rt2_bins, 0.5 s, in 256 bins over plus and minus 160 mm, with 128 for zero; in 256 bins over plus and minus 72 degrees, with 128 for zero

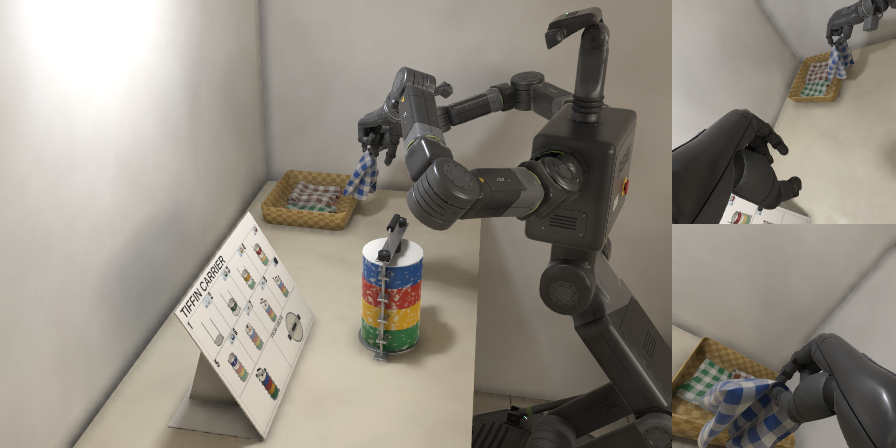R 624 -183 220, 53 6 -85, 84 9 53, 0, tips 16 41 122, 19 56 124, 6 45 63, -10 43 56, -22 42 51. L 389 219 381, 8 -4 -100, -87 48 -9, 18, tips 15 -24 124, 15 -70 125, 7 -44 74, -10 -40 66, -22 -39 60. Base. Camera -264 1585 954, 44 -78 -44, -87 -49 0

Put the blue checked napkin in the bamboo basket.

0 128 129 129 128 128 128 255 128 128 128 128 128 128 128 128 128 128 128 128 128 128 128 127 129 128 128 128 128 209 128 128 128 128 128 128 128 128 128 128 128 128 128 128 128 191 141 133
